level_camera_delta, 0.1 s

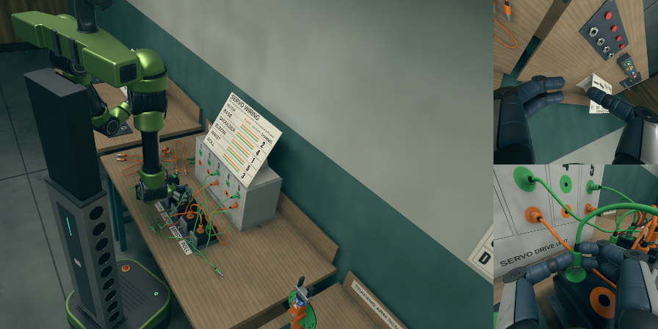R -134 1247 1406, 99 9 -14, -12 -13 -98, 6, tips 0 -11 126, 12 12 131, -12 12 131. L -503 1015 1954, -14 85 51, -93 -29 23, 30, tips 0 24 129, 12 -23 131, -12 -23 131. Base. Camera 1359, 7 59 81, 99 -11 0

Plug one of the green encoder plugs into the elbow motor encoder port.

R501504500500500500494t500510494i500488493m500488494 L500500500500500500501t500500500i500500500m500500500 B500500500
